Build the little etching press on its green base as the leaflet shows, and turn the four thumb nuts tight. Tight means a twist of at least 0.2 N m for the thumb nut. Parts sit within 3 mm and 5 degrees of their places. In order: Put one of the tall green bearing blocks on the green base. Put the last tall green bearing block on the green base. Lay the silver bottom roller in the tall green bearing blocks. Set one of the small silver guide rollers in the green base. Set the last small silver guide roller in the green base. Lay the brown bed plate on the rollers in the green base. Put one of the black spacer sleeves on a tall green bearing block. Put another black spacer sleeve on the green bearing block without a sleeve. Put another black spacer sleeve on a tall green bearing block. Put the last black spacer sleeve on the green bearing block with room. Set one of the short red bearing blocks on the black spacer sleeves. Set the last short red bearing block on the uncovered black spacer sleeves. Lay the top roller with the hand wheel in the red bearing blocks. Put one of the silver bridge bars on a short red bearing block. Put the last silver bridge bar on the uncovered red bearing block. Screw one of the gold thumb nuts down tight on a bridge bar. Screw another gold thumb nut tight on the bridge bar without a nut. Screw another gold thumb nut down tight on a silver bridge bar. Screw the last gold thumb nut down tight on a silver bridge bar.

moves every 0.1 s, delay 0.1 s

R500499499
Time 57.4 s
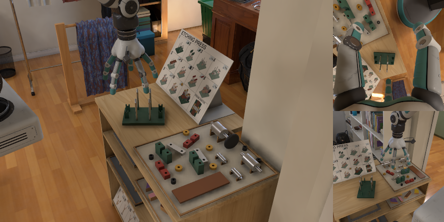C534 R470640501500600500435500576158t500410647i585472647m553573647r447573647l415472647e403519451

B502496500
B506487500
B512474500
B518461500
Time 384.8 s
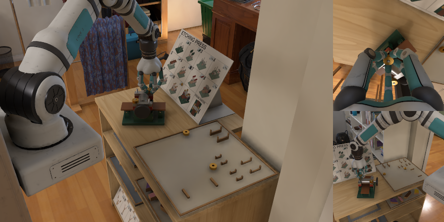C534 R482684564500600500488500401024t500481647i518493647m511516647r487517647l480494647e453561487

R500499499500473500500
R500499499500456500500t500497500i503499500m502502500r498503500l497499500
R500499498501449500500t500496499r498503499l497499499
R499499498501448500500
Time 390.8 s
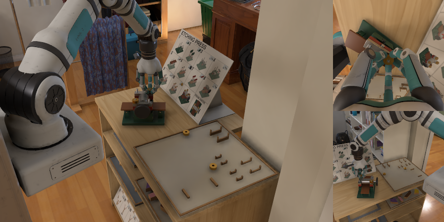C534 R482685564500600500588500452020t500482646i518493647m511514646r489515647l483495647e453561487

R500499499500553500500i487508492r510492494l513501493
R500499499500553500500
R501498499501553500500
R501498499501553499500
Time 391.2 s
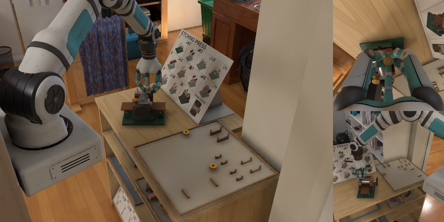C534 R482685564500600499538500407021t500482646i518494646m511515646r489515647l483495647e453562487

R500498499500548499500i488506493
R500498499500529500500
hold
hold
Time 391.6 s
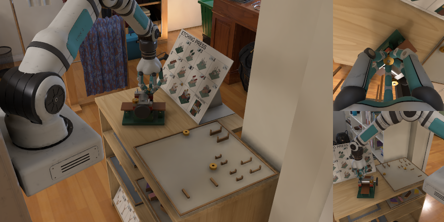C534 R482685564500600500484500401021t500482646i518494646m511515646r489515647l483495647e453561487

Rm492491494r510492494
Rt500503498i494503497m496495497r505496497l506501497
R500498498500498500500t500499500i500500501m499500500r500500501l500500501
R500498498500495500500i501500500m500501500r500501500l499500500
R500499498500490500500m500501500r500501500
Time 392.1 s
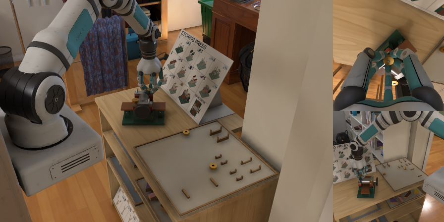C534 R482685564500600500486500401023t500481646i519493647m511516647r487515648l481494648e453561487

R500499499500474500500t500499500i501500499m501500499r500501499l500500499
R500499499500457500500i502499499m501501499r500501499l499499499
R500499498500448500500t500496500i503499500m503503500r499503499l497499500
R500499498501446500500i503499500l496499499
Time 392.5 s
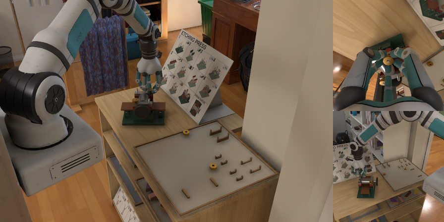C534 R482685564500600499541499409027t500479646i520493646m512518646r487517647l480493647e453561487

R500499498501446500500t500498499m502502500r499502500
R500499499500446500500t500499500r499501500
R500499499500446500500l499500500
R500499499500447500500
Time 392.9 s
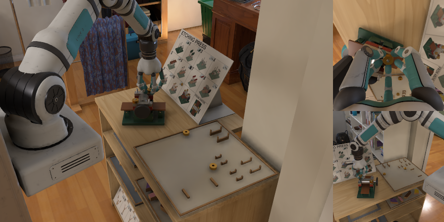C534 R482685564500600500594500465032t500476646i522492646m514519646r486519647l477493646e453561487

R500498498500447500500
R500498499500446500500
R500499499500446500500r501500500
R500499499500446500500
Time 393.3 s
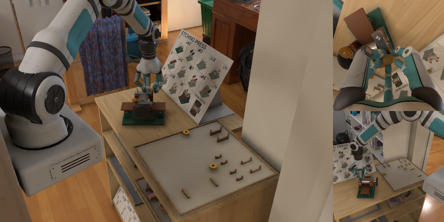C534 R483685564500600500591500542032t500476646i522492646m514520646r485519647l477493646e453561487

R499499498500447500500
R499499498500447500500
R500499499500446500500
R500498499500446500500
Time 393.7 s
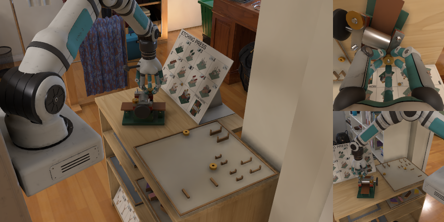C534 R482685564500600500534500594032t500476646i522492646m514520646r486519647l477493646e453561487

R500498499500446500500
R500499499500446500500
R500499499500447500500
R500499498500447500500
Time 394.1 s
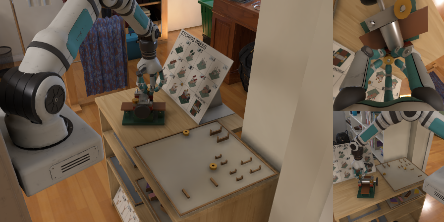C534 R482685564500600500457500590032t500476646i522492646m514520646r486519647l477493646e453561487

R500498498500446500500
R500499498500446500500
R500499499500446500500
R500499499500447500500
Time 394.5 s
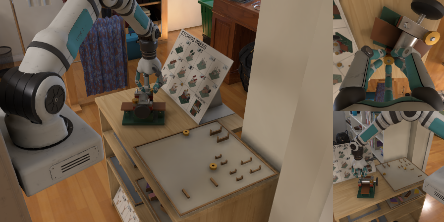C534 R483685564500600500405500532032t500476646i522492646m514520646r486519647l477493646e454561487

R499498499500447500500
R499499498500446500500
R500499498501446500500
R500499499501446500500
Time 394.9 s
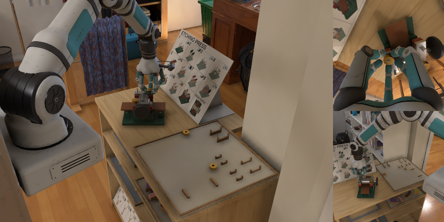C534 R482685564500600500411500455032t500476646i522492646m514520646r486519647l477493646e453561487

R500498499500456500500
R500498499500477500500
hold
R500499498
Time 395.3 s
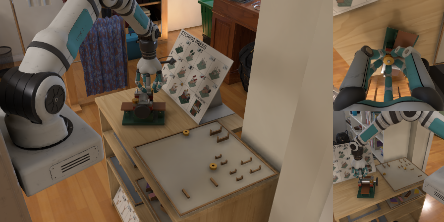C534 R482685564500600500436500424032t500476646i522492646m514520646r486519647l477493646e453561487

hold
R500499499500502500500t500502500i498501500m499498500r502497500l502500500
R500499499500504500500t500504500i496502500m497497500r503496500l504501500
R500499499500514500500m497497500r503496500
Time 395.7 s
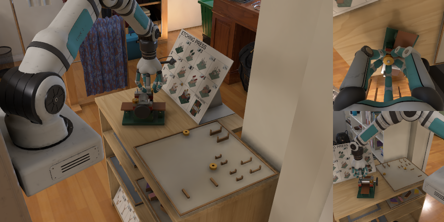C534 R483685564500600500434500425030t500477646i522493646m514519646r487518647l477493646e453561487

R500499498500533500500t500504500i496502500m497496500l504501500
R500498499500547500500t500504500i495501500m498496500r500499499l504501500
R500498499500552500500t500504500i500500499m498496500l504501500
R500499499500553500500t500501499i496501498m497497498r503495498l503501498
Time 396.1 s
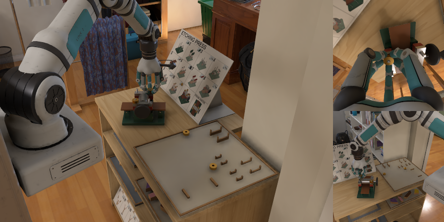C534 R483685564500600500403500476023t500482647i518494647m513515647r488517647l481494647e454561487

R499499499500553500500t500510494i484506490m488487490r511484491l515505491
R499499499500552500500t500518488i473510482m481478480r518476482l526508482
R500499499500552500500t500522485i469511476m478475475r520473476l530510477
R500498499500552500500m478476476r519474477l528510478
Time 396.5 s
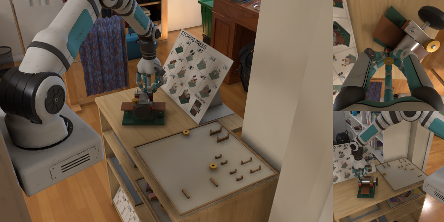C534 R482685564499600500414500551019t500483645i517495646m513513646r490515646l484494645e454561487

R500498499500553500500i470510477l528511479
R500497499500553499500t500521487m477477477
R500497499500552499500l527511480
R500497500500552500500
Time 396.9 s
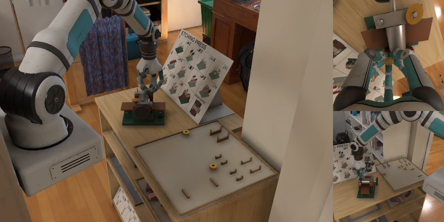C534 R482685564500600500474500597019t500483645i517495646m512513646r490515646l484494645e453561487

R500497500501553500500
R500497499501553500500
R500497500500552500500
R501497500500552500500
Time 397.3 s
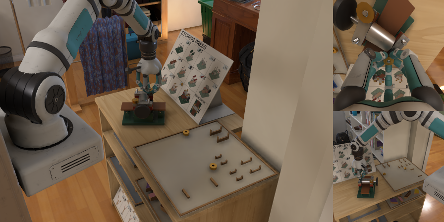C534 R482685564500600500549500587019t500483645i517495646m512513646r490514646l484494645e453561487

R501497500500553500500i470509478m476478477r520475478
R501497499501553500500
R501497499501553500500
R501497499500553500500
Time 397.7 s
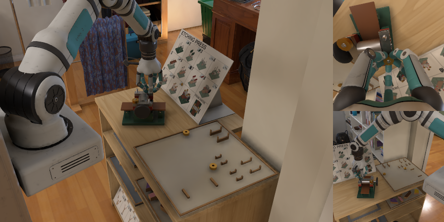C534 R482685564500600500593500537019t500483645i516494646m512513646r490515646l484494645e453561487

R501497499500552500500
R501497499500552500500
R501497499500553500500
R501497499500553500500m475479476
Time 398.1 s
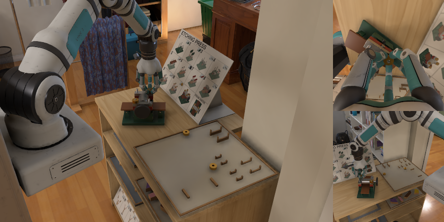C534 R482685564500600500592500462019t500483645i516494646m513513646r491515646l483495645e453561487

R501497499500553500500
R501497499500553499500t501521486i471512478m473480476l528508479
R501497498500553499500t501521486m471481476r516472477l528505479
R500497497500553500500t501520487i476516481m470484477r513469477l532499479
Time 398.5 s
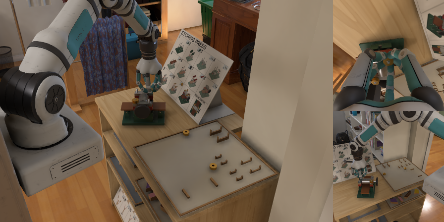C534 R482685564500600499530499405019t500485645i510489644m516508644r497519646l481503645e453562487

R500496497501550500500t501519487i480519482m468487477r509467477l533493479
R500496497500532500500t501520487i483523483m467488477r505466478l533487479
R500496498500512500500t501520486i484525483r503465478l533485479
Rt501521486i484527482m467488477r502465478l533484479
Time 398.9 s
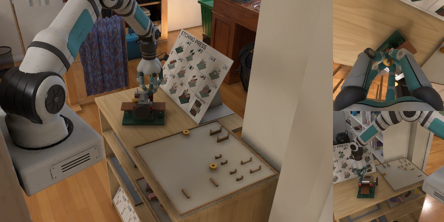C534 R483685564500600500484500401019t500484645i509487644m514509644r500519645l482504644e454562487

Rt501521486i485528482m466488477r501464478l534483479
Rt501517490i486522486m474488483r503471483l528489484
Rt500506497i494505497m492495496r502491496l510499496
Rt500500499i499499500m502498500r502501500l501504499
